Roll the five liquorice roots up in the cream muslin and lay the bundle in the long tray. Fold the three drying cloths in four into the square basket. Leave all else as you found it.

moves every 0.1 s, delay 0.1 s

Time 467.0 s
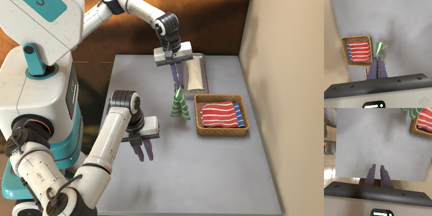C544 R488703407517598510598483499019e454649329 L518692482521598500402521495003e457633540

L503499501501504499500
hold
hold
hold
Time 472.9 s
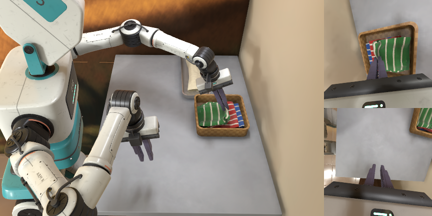C544 R488704407517598510598483499019e454649329 L566721483542591500409542500003e472657520

L507503500500500498500
L506503500
L505502500
L503501499
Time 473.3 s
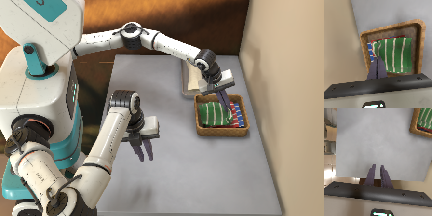C544 R488703407517598510598483499019e454649329 L568723483544590500410544501003e472659518

L501500500500500499500
L500500500
hold
hold
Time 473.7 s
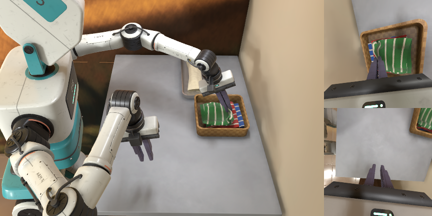C544 R488704407517598510598483499019e454649329 L569723482544590500410544501003e473659517

hold
L500499502500500500513
L501499503500500499500
L501499504500500497500
L501499504500500497500
L503499504500500497500
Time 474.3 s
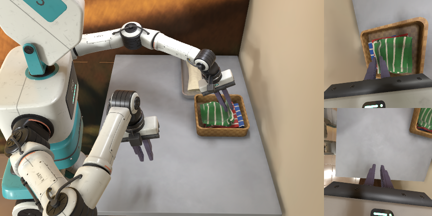C544 R488704407517598510598483499019e454649329 L569723484547588500412547501016e472659521

L506500505500500497500
L508500505500500497500
L509500506500500497500
L510500505
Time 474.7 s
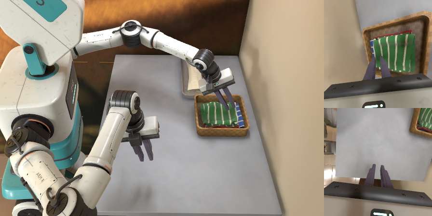C544 R488704407517598510598483499019e454649329 L571722486550587500413550501016e472659522

L510500506500500498500
L508500505
L505499506500500499500
L502496505
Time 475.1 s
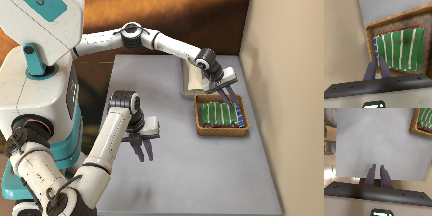C544 R488704406517598510598483499019e454649329 L575722488552585500415552501016e472661520

L499492507
L496486507
L494482506500500501500
L493479506500500502500
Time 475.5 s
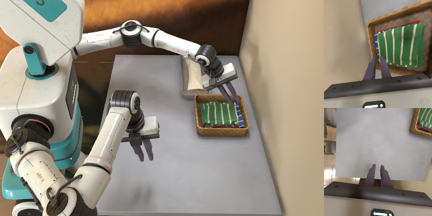C544 R488704407517598510598483499019e454649329 L575719491553585500415553501016e472659523

L492479506500500503500
L490480507500500503500e496485505
L490482507500500503500
L488484507500500503500
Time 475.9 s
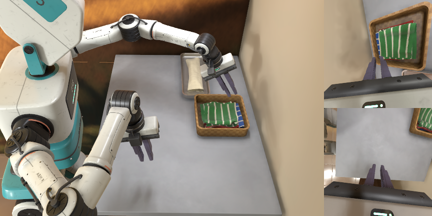C544 R488704407517598510598483499019e454649329 L572710494550587500413550501016e470653526

L485487506500500503534
L481488507500500503500
L478488506500500504500
L474488506500500505500
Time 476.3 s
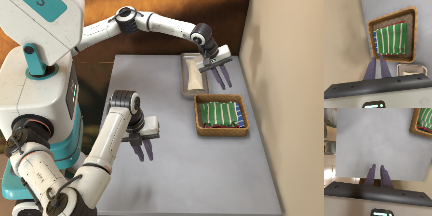C544 R488704407517598510598483499019e454649329 L565704497546589500411546501016e467648531

L471488506500500505540
L469488507500500505540
L467489507500500506523
L466489506500500506500
